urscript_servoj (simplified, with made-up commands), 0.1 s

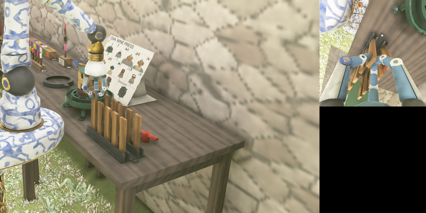R joints 74 -5 66 132 6 50 -13, 352 -28 182, -1 0 -100, 100 1 -1, 6, tips 0 -14 145, 4 7 142, -6 7 142. Torso joints 537. Base. Camera -350 -1331 764, 58 72 -39, 80 -60 8
servoj([1.2976, -0.0895, 1.1573, 2.3086, 0.1099, 0.8810, -0.2239])
rq_move(245)
set_thumb([0.000, -0.014, 0.145])
set_index([0.004, 0.007, 0.142])
set_middle([-0.006, 0.007, 0.142])
set_torso([0.537])
set_base([0.000, 0.000, 0.0000])

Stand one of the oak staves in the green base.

servoj([1.2967, -0.1723, 1.1078, 2.2655, 0.1881, 0.9756, -0.3147])
rq_move(204)
set_thumb([0.000, 0.015, 0.124])
set_index([-0.022, -0.014, 0.114])
set_middle([0.021, -0.013, 0.115])
set_base([0.000, 0.000, 0.0002])
